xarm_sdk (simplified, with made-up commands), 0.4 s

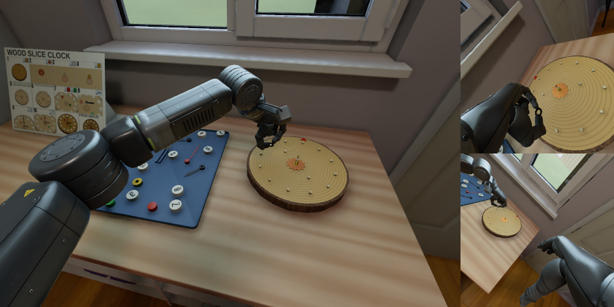R 300 -380 362, 1 0 -100, 100 0 1, 96, tips 15 -12 123, 21 106 124, 4 106 125, -13 107 122, -28 104 102. L 650 -80 93, 0 0 -100, -69 72 0, 6, tips 18 -32 107, 19 -60 108, 7 -45 63, -10 -43 56, -22 -42 51. Base. Head 3 29. Camera 188 2 462, 75 5 -66, 5 -100 -1
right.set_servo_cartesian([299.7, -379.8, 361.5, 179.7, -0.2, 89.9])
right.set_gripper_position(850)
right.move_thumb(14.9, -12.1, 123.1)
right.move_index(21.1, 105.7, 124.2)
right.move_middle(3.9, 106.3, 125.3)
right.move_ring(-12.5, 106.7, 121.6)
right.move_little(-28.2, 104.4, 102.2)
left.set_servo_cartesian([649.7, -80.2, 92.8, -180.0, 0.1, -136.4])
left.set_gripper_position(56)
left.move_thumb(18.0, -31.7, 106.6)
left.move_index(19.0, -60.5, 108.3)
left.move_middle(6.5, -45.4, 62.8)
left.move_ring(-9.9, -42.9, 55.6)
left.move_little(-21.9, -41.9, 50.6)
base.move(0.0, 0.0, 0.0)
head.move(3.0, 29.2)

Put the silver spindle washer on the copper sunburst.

right.set_servo_cartesian([299.7, -380.1, 361.3, 179.7, -0.2, 89.9])
left.set_servo_cartesian([642.5, -159.5, 76.6, -179.7, 0.2, -140.0])
left.set_gripper_position(0)
left.move_thumb(19.0, -40.2, 102.1)
left.move_index(19.9, -50.0, 102.8)
left.move_middle(6.6, -44.7, 63.5)
left.move_ring(-10.4, -42.7, 56.3)
left.move_little(-21.2, -41.1, 51.2)
